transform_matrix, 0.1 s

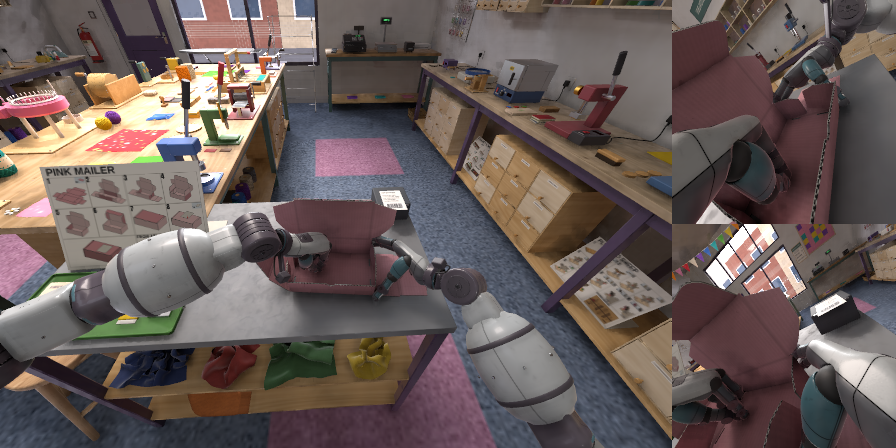R 649 -88 41, 3 91 -41, 100 -4 -2, 119, tips -13 -27 137, 38 154 141, 5 150 151. L 653 54 23, 14 -5 -99, -60 79 -12, 0, tips 18 -53 151, 25 -64 155, 9 -55 79. Base. Head 0 42. Camera 192 0 605, 75 0 -67, 0 -100 0
right matrix: 0.030 0.999 0.026 0.649 0.413 -0.036 0.910 -0.088 0.910 -0.017 -0.414 0.041; gripper: 0.119; thumb: -0.013 -0.027 0.137; index: 0.038 0.154 0.141; middle: 0.005 0.150 0.151
left matrix: -0.789 -0.599 0.135 0.653 -0.609 0.791 -0.053 0.054 -0.075 -0.124 -0.989 0.023; gripper: 0.000; thumb: 0.018 -0.053 0.151; index: 0.025 -0.064 0.155; middle: 0.009 -0.055 0.079
base: 0.000 0.000 0.000
head: 0.000 0.733

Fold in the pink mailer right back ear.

right matrix: 0.023 1.000 0.018 0.652 0.417 -0.026 0.908 -0.087 0.909 -0.014 -0.418 0.038; thumb: -0.018 -0.025 0.136; index: 0.033 0.148 0.145; middle: 0.005 0.150 0.152
left matrix: -0.790 -0.600 0.130 0.656 -0.610 0.791 -0.056 0.055 -0.070 -0.123 -0.990 -0.001; thumb: 0.026 -0.082 0.138; index: 0.032 -0.031 0.138; middle: 0.009 -0.056 0.079
base: 0.000 0.000 -0.001
